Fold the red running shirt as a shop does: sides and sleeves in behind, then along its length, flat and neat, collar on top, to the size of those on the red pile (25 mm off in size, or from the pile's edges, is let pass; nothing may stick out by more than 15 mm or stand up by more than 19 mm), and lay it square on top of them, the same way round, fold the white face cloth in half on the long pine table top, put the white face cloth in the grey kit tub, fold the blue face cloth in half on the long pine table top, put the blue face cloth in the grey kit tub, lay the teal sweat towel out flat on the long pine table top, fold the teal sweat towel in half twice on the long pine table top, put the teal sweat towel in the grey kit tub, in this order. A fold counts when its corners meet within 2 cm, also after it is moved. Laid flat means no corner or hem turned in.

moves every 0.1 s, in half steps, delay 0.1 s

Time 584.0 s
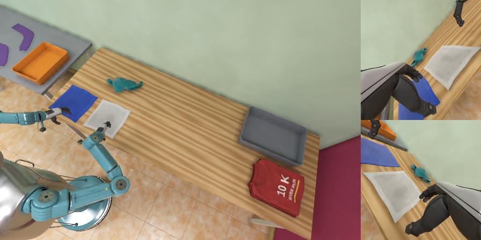C564 R401786361503599512513488598075t515502625i521592626m504592625e442754274 L329784384507599510443513419075t515498624i521408625m504408626e239753361

R486494499504516500500 L557500498503494498500
R490494499504514500500 L552500497503494498500
R491494501504510500500 L540500497503496498500
R493496500503508501500 L531500497503496498500
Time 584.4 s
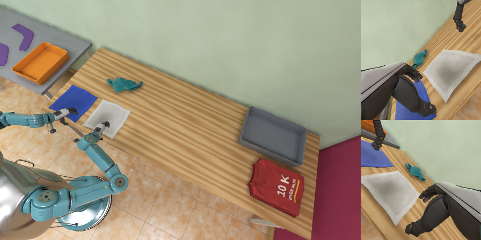C564 R399785361505599515524484596075t515502625i521592626m504592625e439757277 L341784383508599513448516416075t515498624i521408625m504408626e253758363

L522500501
R496498500500504500500 L514500501
R498500501
hold
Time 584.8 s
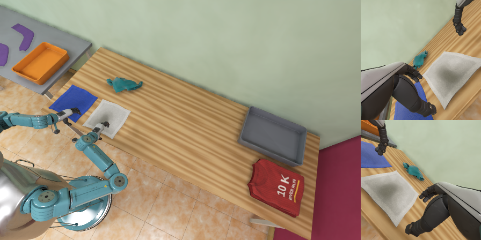C564 R397784361505599516529483594075t515502625i521592626m504592625e438758278 L347784383509598515449517416075t515498624i521408625m504408626e259759363

hold
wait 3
R502498499
hold
hold
